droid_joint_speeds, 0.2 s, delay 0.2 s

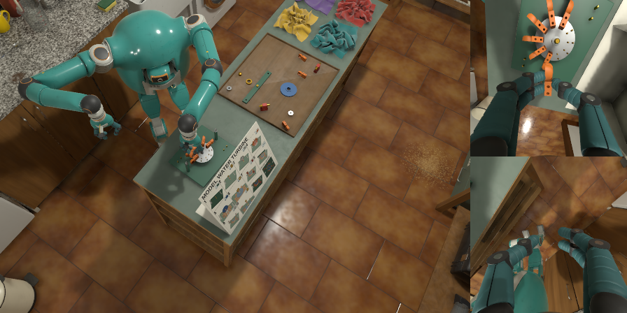R joints 89 95 -50 122 -71 97 -27, 389 -313 174, 1 0 -100, -18 -98 -1, 30, tips 0 -24 146, 12 23 147, -12 23 147. L joints 120 23 -79 43 -78 96 93, 604 -4 167, 0 0 -100, 68 73 0, 6, tips 0 12 145, 12 -12 147, -12 -12 146. Torso joints 441. Base. Camera 1267 -121 1520, -38 19 -91, 40 92 2

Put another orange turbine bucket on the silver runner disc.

[-0.01, 0.01, 0.00, -0.02, 0.00, -0.01, -0.03, 0.76, 0.000, 0.000, 0.000, 0.000, 0.000, 0.000, 0.000, 0.000, 0.000, 0.01, -0.04, 0.00, -0.07, 0.00, 0.01, -0.03, 1.00, 0.000, 0.000, 0.000, 0.000, 0.000, 0.000, 0.000, 0.000, 0.000, 0.000, 0.006, 0.001, 0.02]
